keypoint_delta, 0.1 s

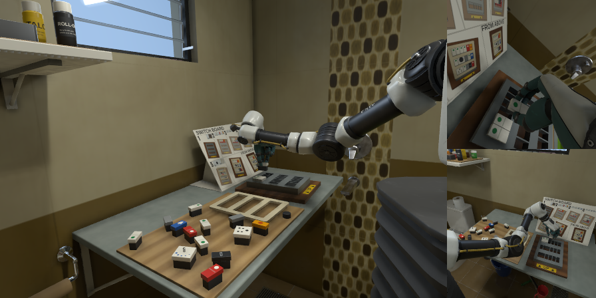R 161 278 1133, 3 100 4, 55 -5 83, 17, tips 14 30 124, 24 62 125, 6 63 125, -10 43 56, -22 41 51. Base. Camera 393, -1 18 98, 100 4 0

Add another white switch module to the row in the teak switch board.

R500515500507499514492500489t502520493i498489496m500490496r500500500l501499501 B500500500
